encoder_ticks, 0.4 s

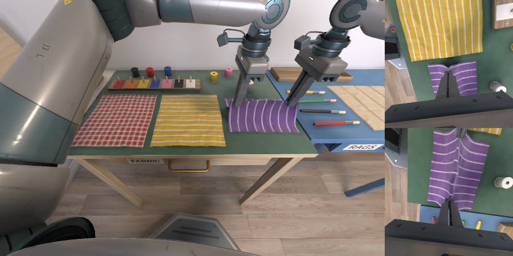R joints 112 50 -97 106 -74 95 -42, 568 -293 872, 0 0 -100, 99 13 0, 5. L joints 112 3 -96 88 112 -86 0, 544 -103 872, 0 0 -100, 99 13 0, 2. Torso joints 471. Base. Camera 132 8 1192, 64 8 -76, 12 -99 0
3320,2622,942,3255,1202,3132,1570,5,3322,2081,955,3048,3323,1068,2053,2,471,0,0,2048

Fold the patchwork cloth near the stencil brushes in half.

3354,2588,955,3179,1231,3177,1538,4,3348,2076,980,2978,3349,1013,2002,0,471,0,0,2048
